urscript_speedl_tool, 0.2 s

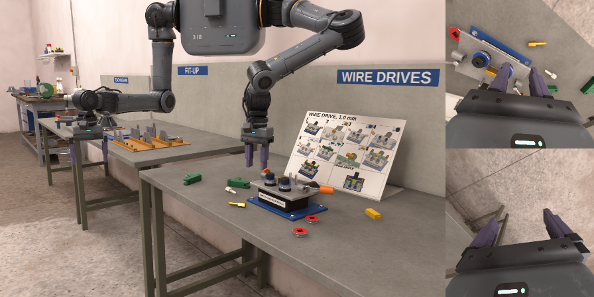R -471 305 1250, 0 100 -4, -92 -2 -40, 94. L 107 298 1140, 0 100 0, -82 0 57, 42. Base. Camera 442, 0 21 98, 100 1 0

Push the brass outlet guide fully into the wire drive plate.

speedl(in_tool([0.000, 0.000, 0.000, 0.00, 0.00, 0.00]), a=5) # right
rq_move(0) # right
speedl(in_tool([0.021, 0.020, 0.014, 0.00, 0.00, -1.12]), a=5) # left
rq_move(140) # left
set_base([0.000, 0.000, 0.00])
